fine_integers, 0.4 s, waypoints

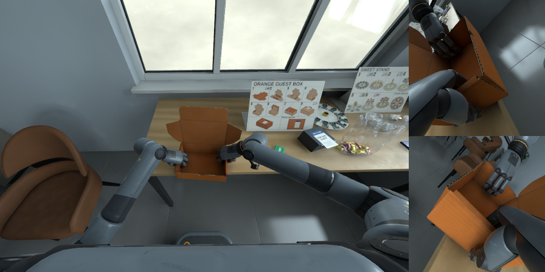R 479 -114 807, 15 -2 -99, 10 99 0, 4, tips 16 38 121, 25 58 123, 6 59 123, -14 61 120. L 462 136 802, 16 10 -98, -14 99 8, 7, tips 14 -48 122, 26 -69 124, 6 -75 124, -15 -79 121. Base. Head -1 50. Camera 125 -2 1440, 64 -1 -77, -1 -100 0
47893,-11436,80695,1541,29829,-155,413,1613,3812,12119,2455,5831,12333,560,5919,12323,-1381,6053,11984,46195,13645,80166,-1928,29678,1301,669,1422,-4841,12192,2552,-6869,12363,560,-7451,12384,-1544,-7883,12093,0,0,0,-106,8750

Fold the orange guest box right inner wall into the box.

51517,-10613,80714,887,29917,-115,0,1929,5806,11407,2358,4477,11782,560,5132,11991,-1380,5940,11972,49776,14429,79601,-1470,29885,1400,1264,1418,-4614,12121,2602,-7404,12473,560,-7694,12382,-1556,-8108,12093,-3,0,7,-106,8750
